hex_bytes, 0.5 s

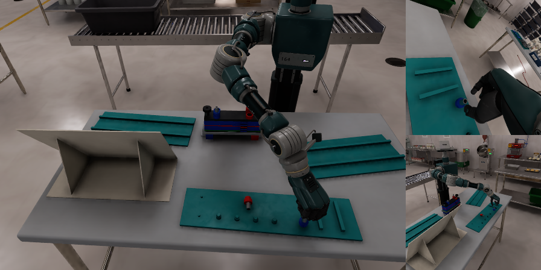R 264 672 435, -1 100 1, 57 1 -82, 14, tips 15 26 124, 15 68 125, 6 44 74, -10 40 66, -22 40 59. Base. Camera 751, -2 66 75, 100 4 0

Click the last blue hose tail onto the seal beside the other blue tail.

80580C8F4800800800DA4800800800800800800800800800800800800800800800800800800
